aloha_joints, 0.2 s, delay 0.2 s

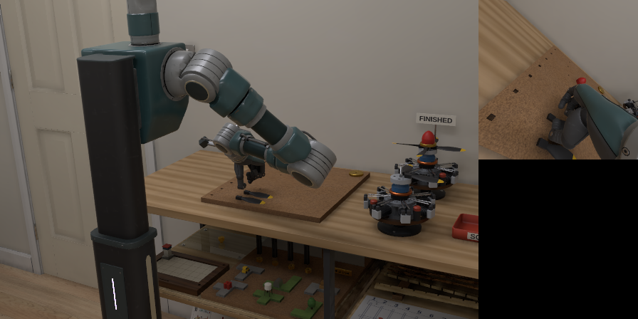R joints 31 38 -71 121 2 -83 75, 432 -47 40, 6 -1 -100, 100 0 6, 12, tips 17 28 106, 18 66 108, 7 43 74, -10 40 66, -21 39 59. Torso joints 777. Base. Camera -1105 -952 695, 82 49 -30, 50 -86 -5
[0.545, 0.667, -1.242, 2.120, 0.038, -1.451, 1.300, 0.12, 0.017, 0.028, 0.106, 0.018, 0.066, 0.108, 0.007, 0.043, 0.074, -0.010, 0.040, 0.066, -0.021, 0.039, 0.059, 0.777, 0.000, 0.000, 0.000]

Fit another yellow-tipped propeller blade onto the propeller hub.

[0.541, 0.663, -1.244, 2.113, 0.033, -1.446, 1.302, 0.13, 0.017, 0.027, 0.106, 0.017, 0.066, 0.108, 0.007, 0.043, 0.074, -0.010, 0.040, 0.066, -0.022, 0.039, 0.059, 0.777, 0.000, 0.000, 0.000]
